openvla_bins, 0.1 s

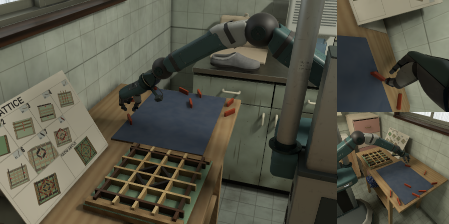R -150 -14 1338, -9 63 77, -100 -5 -7, 7, tips 15 31 125, 15 63 126, 6 44 74. Base. Camera 662, 1 -89 -45

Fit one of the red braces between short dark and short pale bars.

128 136 131 128 128 128 18 128 128 128 128 128 128 128 128 128 128 128 128
